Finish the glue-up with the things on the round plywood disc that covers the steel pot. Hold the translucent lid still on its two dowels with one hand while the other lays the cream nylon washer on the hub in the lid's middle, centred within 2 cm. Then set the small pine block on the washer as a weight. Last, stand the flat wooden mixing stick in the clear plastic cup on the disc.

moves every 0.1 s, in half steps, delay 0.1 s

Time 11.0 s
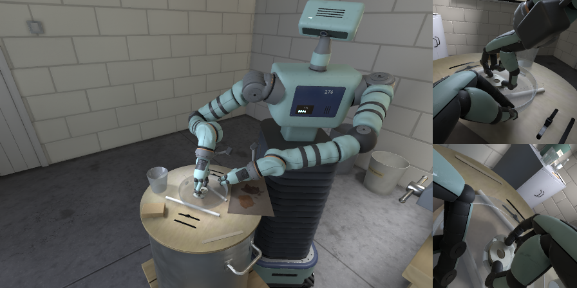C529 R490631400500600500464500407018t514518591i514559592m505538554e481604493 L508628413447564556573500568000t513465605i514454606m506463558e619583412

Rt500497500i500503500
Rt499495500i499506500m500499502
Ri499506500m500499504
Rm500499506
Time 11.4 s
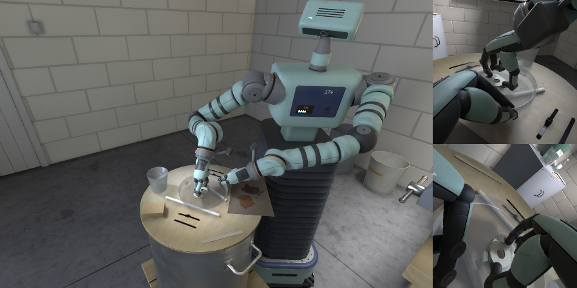C529 R490631400500600500464500407024t514513591i514564592m505537556e481604493 L508628413447564556573500568000t513465605i514454606m506463558e619583412

Rm500500505
Rm500500504
hold
hold
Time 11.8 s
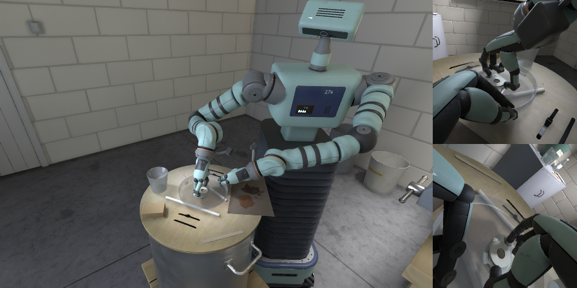C529 R490631400500600500464500407026t513512591i513566592m505537561e481604493 L508628413447564556573500568000t513465605i514454606m506463558e619583412

R502478502t499496501i499505502m500500501e496496494 Lt501497499i500504499
R498460498500498500500t499493503i499507503e488486489 Lt501500500i500501500
R475456485500488500500i499506503e479474481 Lt500501500i500499500
R447460469500480500500e475470475 L502494504t500502500i500498500
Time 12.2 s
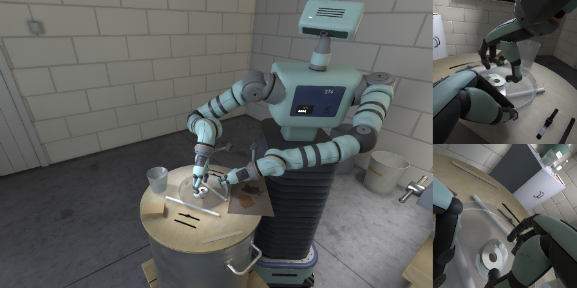C529 R488625398500600500468500405034t513507593i512572594m505536562e478600490 L508628413447564556573500568000t513466605i514453607m506463558e619583412

R428472457500474500500t500499501e480476467 L502482502t500502500i500497500
R418484450500470502500e484482459 L506466502t500503500i500497500
R414492450498470502500e486486451 L524450501t500508499i499493499m500500502
R416494448498470500500e491488441 L544440498t500507499i499496499m500500503e544452456
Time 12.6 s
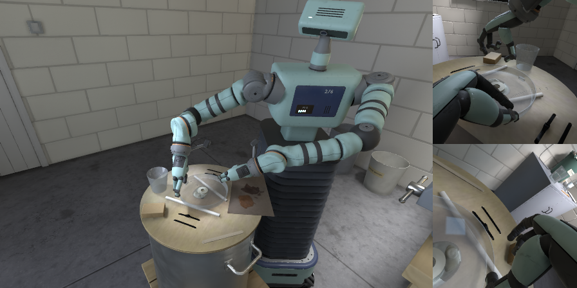C529 R469621388500600500489500401036t513506594i512573595m505537562e474596482 L509621413447564556573500568000t513469605i514450606m506463559e622578408

R420494450500470502500e493488432 L564442495m500500502e560456455
R428498457500474502500e497490430 L576448496t500502500m500500502e574472459
R453512472498484502500 L578452498e576478468
R480524489498492502500 L570456499
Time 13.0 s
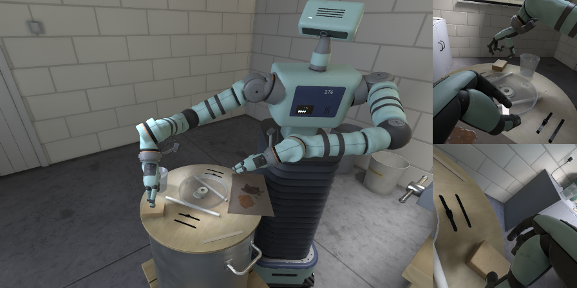C529 R454623377501600500509500400036t513506594i512573595m505537562e473594468 L526609411447564555573501569007t513474605i513447605m506463562e638571399

R496518500 L552466502i500501500
L536478502
L518488501
L506494502
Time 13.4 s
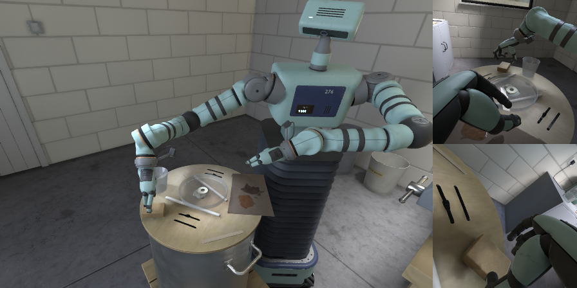C529 R453625378500600500509500400036t513506594i512573595m505537562e474595468 L532605410447564556573501568007t513474605i513448605m506463562e646569397

hold
hold
R502512504
R502528504502502500500
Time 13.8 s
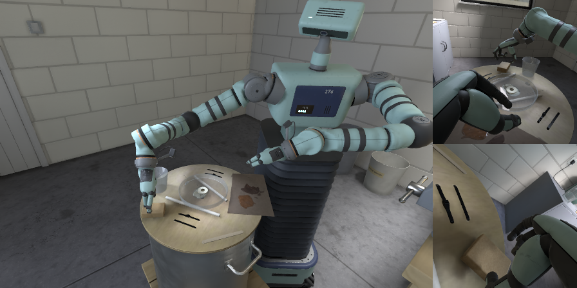C529 R453628378500600500509500400036t513506594i512573595m505537562e475596468 L532605410447564556573500568007t513474605i513448605m506463562e646568397

R502530502
R504524502
R504512502
R502500502
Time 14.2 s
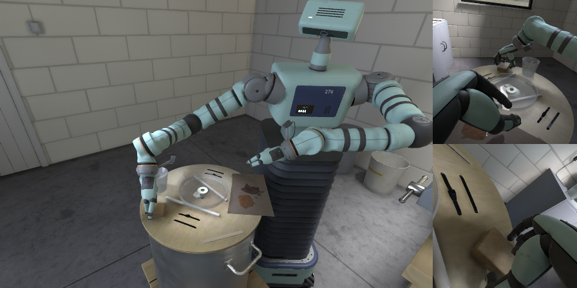C529 R454633378500600501509501400036t513506594i512573595m505537562e476598468 L532605410447564556573500568007t513474605i513448605m506463562e646568397

hold
Rt500502498i500497497
Rt501505496i501495496 L504498502
hold
Rt500505498i500496499
Rt500504499i501495500
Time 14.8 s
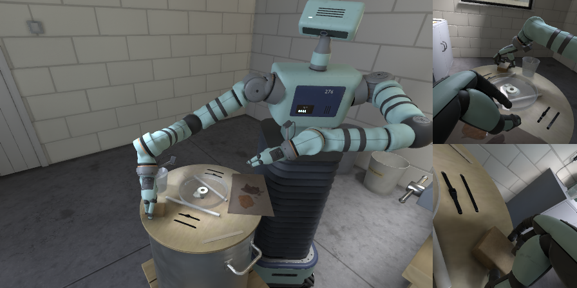C529 R454633378500600501509501400029t513510591i513568591m505537562e476598468 L532605410447564556573500568007t513474605i513448605m506463562e646568397

Rt500505500
Rt500503500i500499500
Ri500498499
Rt500504499i500495498m500500498
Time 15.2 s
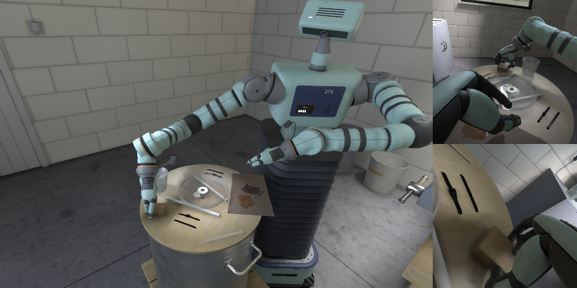C529 R454633378500600501509501400026t513513591i513566592m505537562e476598468 L532605410447564556573500568007t513474605i513448605m506463562e646568397

Rt501506499i501493498m500500497
R502494502
R502488502t501506499m500500497
R502480502m500500497
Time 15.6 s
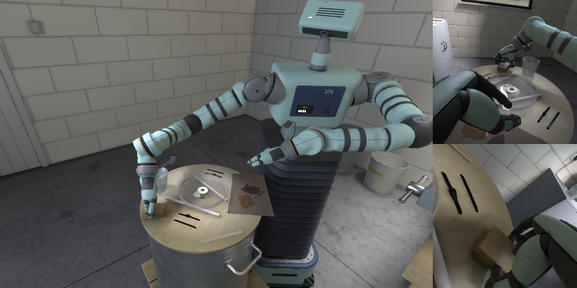C529 R454632378500600501509501400025t513513591i513565591m505537560e476598468 L532605410447564556573500568007t513474605i513448605m506463562e646568397

R502468502
R502460502m500500497
R502464502
R502474502
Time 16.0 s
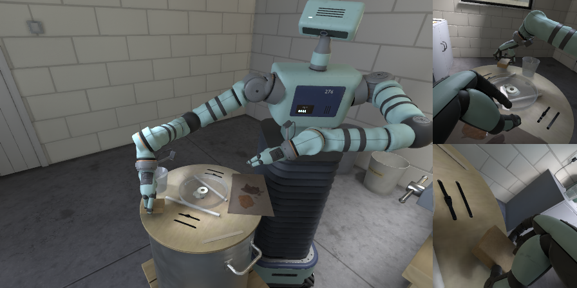C529 R453625378500600501508501400024t514513591i513565591m505537556e474594468 L532605410447564556573500568007t513474605i513448605m506463562e646568397

R502484502t500506499m500500498
hold
hold
R512484509m500501499
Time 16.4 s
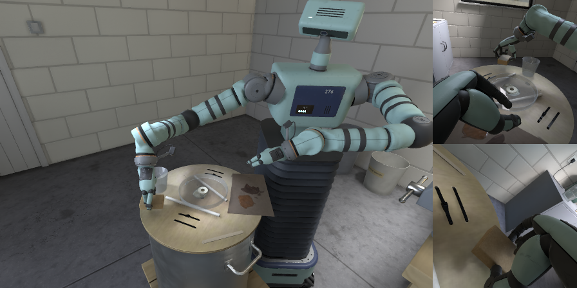C529 R453624378500600501509501400024t514514591i513565591m505537554e474593468 L532605410447564556573500568007t513474605i513448605m506463562e646568397

R527474515498498500500
R553482533500496500500
R576490548500496500500e503514554
R588496554500494500500e509518559
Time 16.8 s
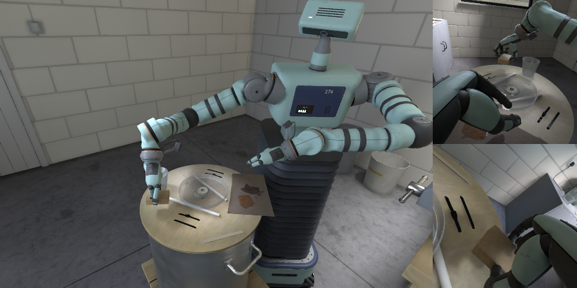C529 R464621384500600500510500401025t514514591i513565591m505538553e473594477 L532605410447564556573500568007t513474605i513448605m506463562e646568397

R593498557500494500500e509512559
R593496559500494498500e509508555
R591500556500494498500e512510549
R572514543e516516537
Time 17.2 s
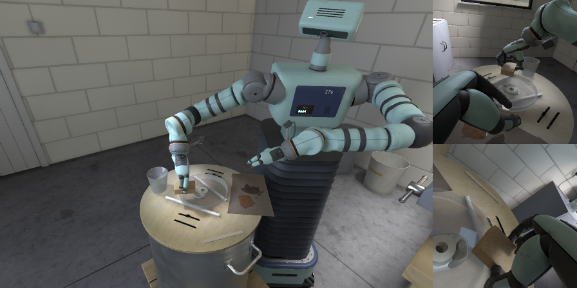C529 R482621395499600499514500401025t514514591i513565591m505538553e476596489 L532605411448564556573500568007t513474605i513448605m506463562e646569397

R551530530500498498500e521524527
R529530517e519524515
R512524507502498498500
R502512502
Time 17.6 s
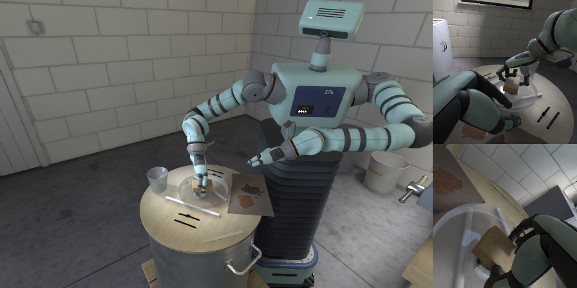C529 R491627400500600499516499401025t514514591i513565591m505538553e479601494 L532605410447564556573500568007t513474605i513448605m506463562e646568397

hold
R502496502
hold
Rt500505499i501495499
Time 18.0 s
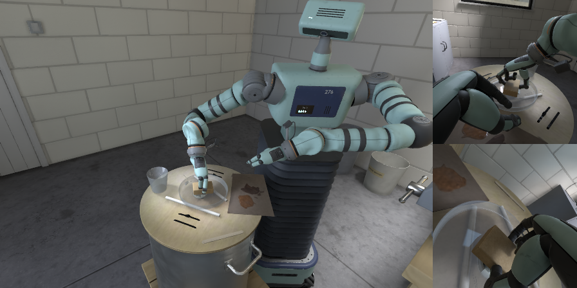C529 R491628400500600500516500401025t514514591i513565591m505538553e479601494 L532605410447564556573500568007t513474605i513448605m506463562e646568397

Rt500502500i500498500
Rt500499500i500501500
Rt499499500i500501500
Rt498498500i500502499
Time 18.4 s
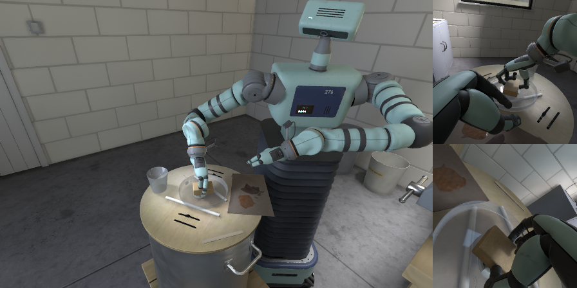C529 R491628400500600500516500401027t513513591i513567591m505538553e479601494 L532605410447564556573500568007t513474605i513448605m506463562e646568397

Rt498497501i499502500
Rt502494503i500505503m500500501
Rt501496502i500504503m500499505
Ri500503502m500499506
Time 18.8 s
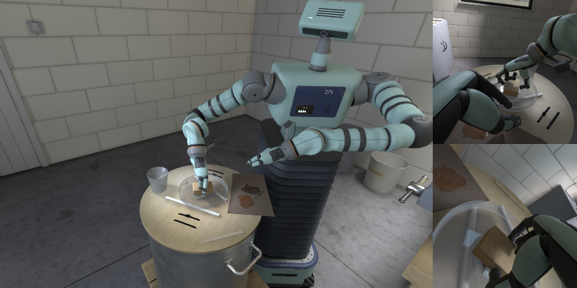C529 R491628400500600500516500401033t513508593i513571593m505537555e479601494 L532605410447564556573500568007t513474605i513448605m506463562e646568397

Rm500499506
R502494502m500500505
R502480502
R502466496t500502499i500497498
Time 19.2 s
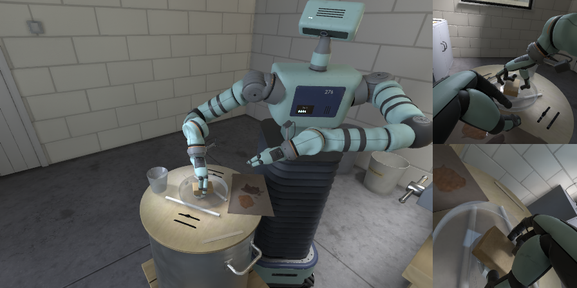C529 R491627400500600500516500401034t513507593i513572594m505536561e479600493 L532605410447564556573500568007t513474605i513448605m506463562e646568397

R505462472500498500500t501509498i501492498
R507466446500494500500t501512498i501488498
R510484426498492502500i501490499e490498417
R512500412498492502500t500503499i500495500e502510408
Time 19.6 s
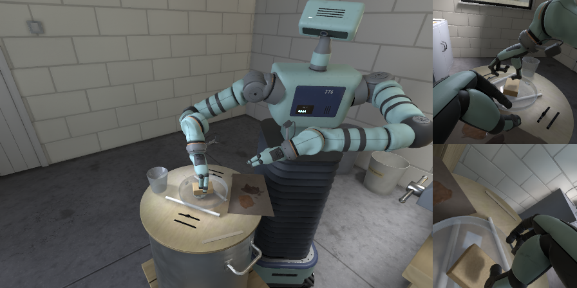C529 R492621389500600500520500402019t514517591i514561591m505537562e475596481 L532605410447564556573500568007t513474605i513448605m506463562e646568397

R512504408498492500500i501496500e509510404
R512506408498492500500i500497500e515510405
R512506410498492500500t500501500e523512405
R512506410498490500500t501504500i500499500e530510407
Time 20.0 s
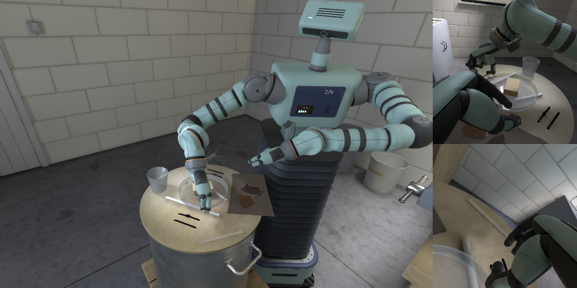C529 R494623366500600500527500404016t514518591i514557591m505537562e477598460 L532605410447564556573500568007t513474605i513448605m506463562e646569397

R512510414498490500500t500502500e534508414
R512514424498494502500t500502499i500497499e536506426
R508520454498496502500t500501500i500500501e528510455
R505524482t500501500i500499500 L502496504
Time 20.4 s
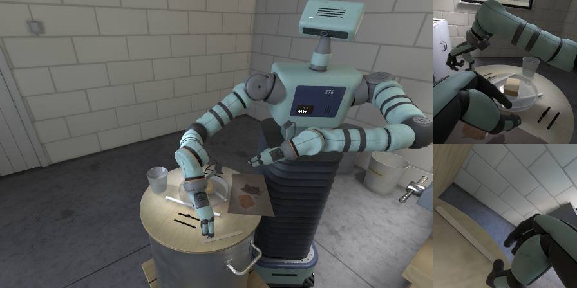C529 R496627352500600500531500405013t514521590i514556591m505537562e484599445 L532605410447564556573500568007t513474605i513448605m506463562e646568397

R504514498t500501500i500501500
R502502502t500501500
Ri500501500
hold
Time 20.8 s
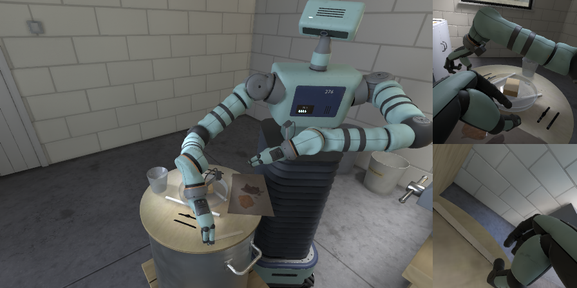C529 R496629352500600500532500405012t514522590i514557591m505537562e485600445 L532605411447564556573500568007t513474605i513448605m506463562e646568397

R504498502
R504506502
R502516502
R502518502
R502514502
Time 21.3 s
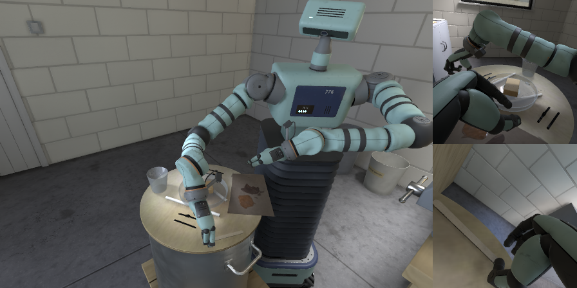C529 R496632352500600500531500405012t514522590i514557592m505537562e486602445 L532605410447564556573500568007t513474605i513448605m506463562e646568397

R502512502
R502510504
R502504504
hold
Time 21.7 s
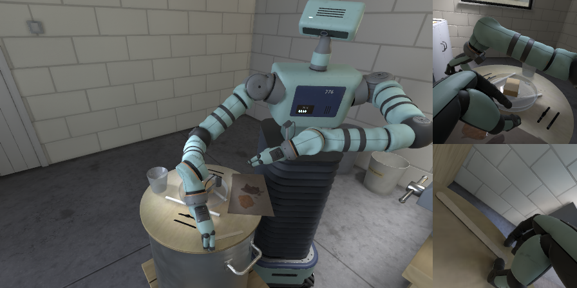C529 R496635352500600499531500405012t514522590i514557591m505537562e486603446 L532605410447564556573500568007t513474605i513448605m506463562e646568397

R502498502502500500500t500503500i500498500
Rt500505500i500495500
hold
R502498502t501503500i501496501
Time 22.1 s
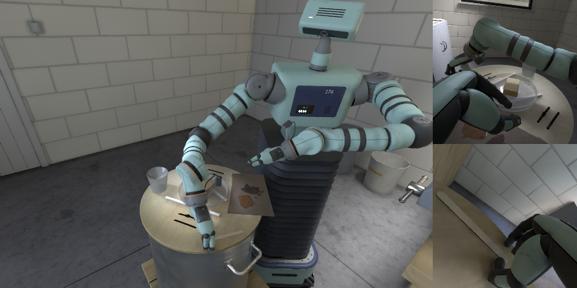C529 R496635352500600500531500405007t514526590i515554591m505537562e486603445 L532605410447564556573500568007t513474605i513448605m506463562e646568397

Ri501496501
Ri500496501
Rt500502500i500495500
Rt500502500i500495500
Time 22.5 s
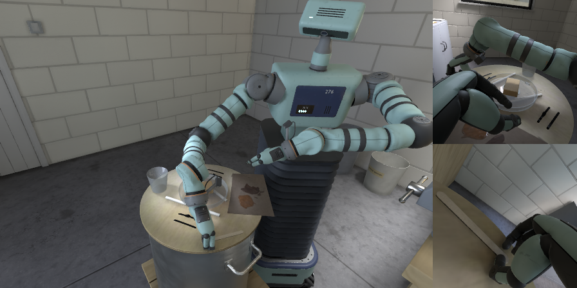C529 R496635352500600500531500405003t515527590i515550591m505537562e486603445 L532605410447564556573500568007t513474605i513448605m506463562e646568397

Rt500503500i501495500
Rt500499500i500499500
Rt500501499i500498499
Rt500503498i500497498m500500497
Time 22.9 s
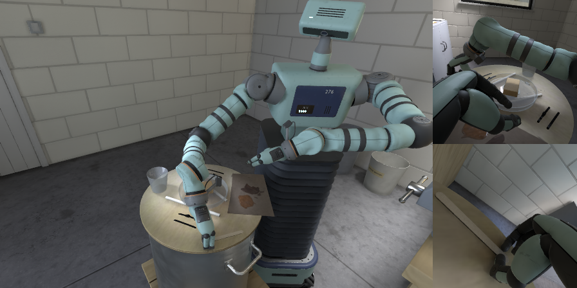C529 R496635352500600500531500405001t515528590i516547591m505537562e486603445 L532605410447564556573500568007t513474605i513448605m506463562e646568397

hold
R502492502t500505498
R502484502m500500497
R502472502
R502464502i501496498m500500497
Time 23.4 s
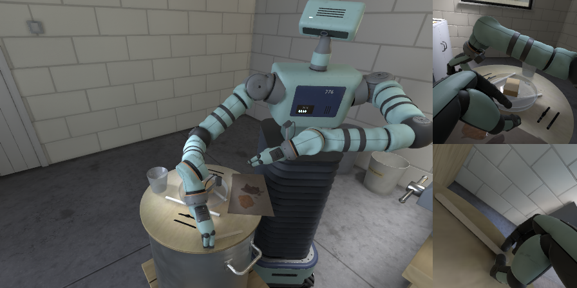C529 R496633352500600500531501405001t515528590i515547591m505537558e486601445 L532605410447564556573500568007t513474605i513448605m506463562e646568397

R502462502
R502464502m500500498
R502476502
hold
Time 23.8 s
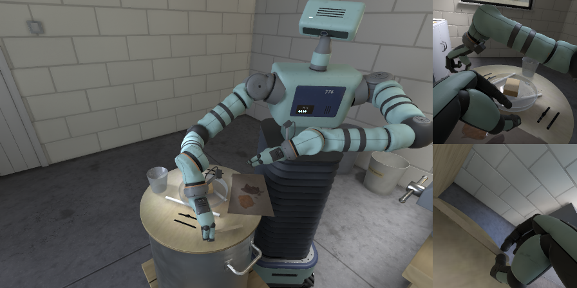C529 R496627352500600500531500405001t515528590i516547591m505537556e484599444 L532605410447564556573500568007t513474605i513448605m506463562e646568397

hold
R500480504496500506500
R494462510493498512500
R473454529491496520500
